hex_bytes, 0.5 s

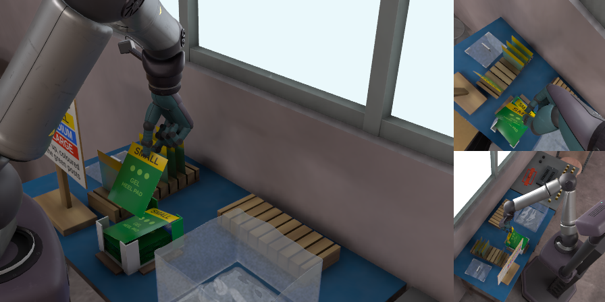R -147 514 945, -40 83 -38, 51 55 66, 0, tips 15 39 123, 16 54 124, 7 45 65, -10 42 57, -22 42 52. Base. Camera 707, 0 48 88, 100 -1 0

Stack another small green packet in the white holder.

66B84094B8058587B9FF2800800800800800800800800800800800800800800800800800800
